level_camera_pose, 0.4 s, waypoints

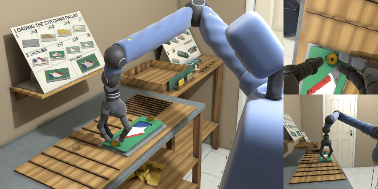R -136 748 1318, 0 100 0, -93 0 38, 33, tips 0 -28 177, 15 28 178, -15 27 178. Base. Camera 826, -1 39 92, 100 3 0
R466687579500600500407500538033t500500500i500500500m500500500 B500500500

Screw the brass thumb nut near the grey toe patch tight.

R471668577500600500407500538060t500486500i500513500m500513500
